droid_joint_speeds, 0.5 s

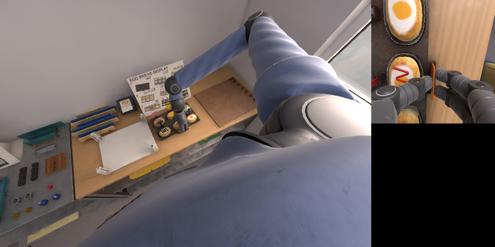R joints 81 45 -117 123 -68 -19 -14, 495 -235 56, -9 -3 -100, -100 1 9, 0, tips 0 -11 177, 15 10 179, -15 11 178. Torso joints 921. Base. Head -31 60. Camera 114 -41 869, 43 -25 -87, -51 -86 0

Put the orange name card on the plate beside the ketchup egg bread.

[0.01, 0.01, 0.01, 0.02, -0.02, 0.01, 0.02, 0.92, 0.000, -0.018, 0.002, 0.000, 0.020, 0.002, 0.000, 0.018, 0.002, 0.000, 0.000, 0.000, 0.000, 0.00, 0.00]
